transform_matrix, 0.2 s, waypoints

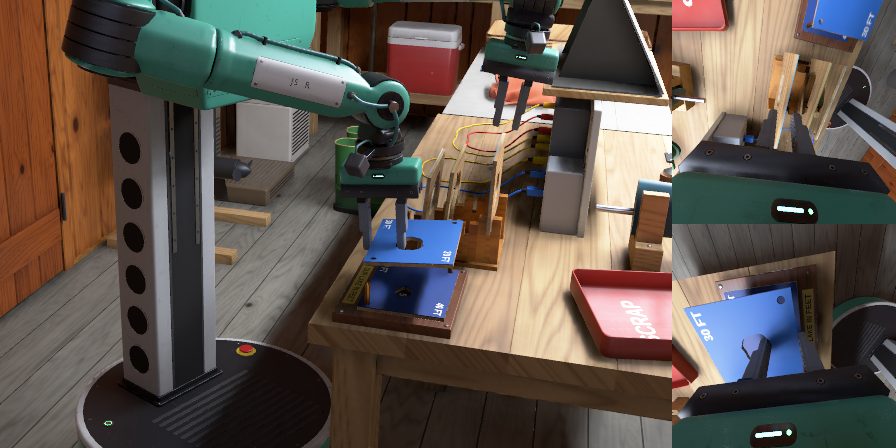R 586 -202 99, 9 5 -100, -89 -44 -10, 39. L 620 73 235, -10 -6 -99, -89 -43 11, 20. Base. Camera 1295 -1232 612, -57 74 -37, 78 62 4
right matrix: 0.441 -0.893 0.087 0.586 -0.897 -0.439 0.049 -0.202 -0.005 -0.100 -0.995 0.099; gripper: 0.039
left matrix: 0.435 -0.895 -0.099 0.620 -0.900 -0.432 -0.057 0.073 0.008 0.114 -0.993 0.235; gripper: 0.020
base: 0.000 0.000 0.000

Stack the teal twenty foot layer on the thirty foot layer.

right matrix: 0.415 -0.909 0.028 0.585 -0.910 -0.416 0.002 -0.202 0.010 -0.027 -1.000 0.084; gripper: 0.000
left matrix: 0.416 -0.907 -0.064 0.620 -0.909 -0.416 -0.026 0.083 -0.003 0.069 -0.998 0.228
